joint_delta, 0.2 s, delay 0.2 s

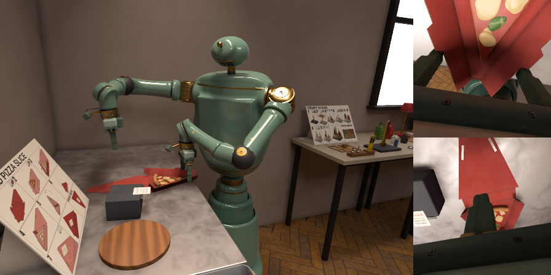R joints 107 53 -99 94 -114 107 47, 508 -296 183, -7 6 -100, -65 -76 0, 0. L joints 58 -6 -84 102 101 -134 -70, 282 -105 33, 0 0 -100, -65 -76 0, 107. Torso joints 299. Base. Camera 1150 513 506, -83 -49 -27, -52 86 3

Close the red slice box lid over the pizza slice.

R397449493315483376426500 B500500500
